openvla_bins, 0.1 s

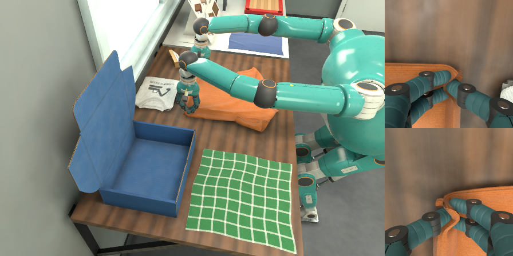R 36 -268 1371, -1 70 72, 98 14 -12, 0, tips 0 -5 142, 12 9 145, -12 7 144. L -19 -78 1188, -2 69 72, -98 -16 12, 0, tips 0 5 142, 12 -6 144, -12 -7 144. Base. Camera 825, 1 -69 -72

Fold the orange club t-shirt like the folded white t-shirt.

127 131 131 128 128 128 0 128 128 128 128 128 128 128 128 128 128 131 131 128 128 128 0 128 128 128 128 128 128 128 128 128 128 128 128
